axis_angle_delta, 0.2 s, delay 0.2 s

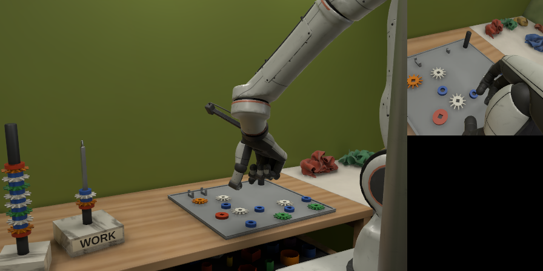R 525 32 106, 23 15 -96, 46 -89 -2, 31, tips 23 30 157, 23 102 159, 9 62 105, -14 57 94, -31 55 84. Base. Camera -384 588 448, 89 -42 -19, -43 -90 -1

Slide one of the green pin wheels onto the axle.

position: -2.1 -6.8 -3.4; rotation: -0.08 0.03 -1.00 17.4; gripper: 3.1; thumb: 0.0 0.0 0.0; index: 0.0 0.0 0.0; middle: 0.0 0.0 0.0; ring: 0.0 0.0 0.0; little: 0.1 0.0 -0.1
base: 0.0 0.0 0.0
